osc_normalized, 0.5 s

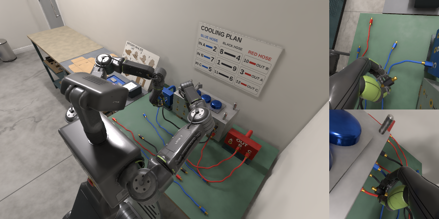R 552 -61 148, 0 14 -99, -7 -99 -14, 10, tips 15 35 124, 24 60 126, 6 59 125, -10 43 56, -22 42 51. L 486 147 192, 42 -33 -84, 63 -56 53, 9, tips 15 -33 124, 23 -59 125, 5 -56 125, -10 -43 56, -22 -42 51. Base. Camera -85 -413 922, 52 49 -70, 70 -72 2

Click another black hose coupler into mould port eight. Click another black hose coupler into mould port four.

[0.195, 0.001, -0.012, 0.000, 0.000, 0.000, 1.00, 0.000, 0.000, 0.000, 0.000, 0.000, 0.000, 0.000, 0.000, 0.000, 0.000, 0.000, 0.000, 0.000, 0.000, 0.000, 0.001, 0.001, -0.001, 0.000, 0.000, 0.000, 1.00, 0.000, 0.000, 0.000, 0.000, 0.000, 0.000, 0.000, 0.000, 0.000, 0.000, 0.000, 0.000, 0.000, 0.000, 0.000, 0.000, 0.000, 0.000]
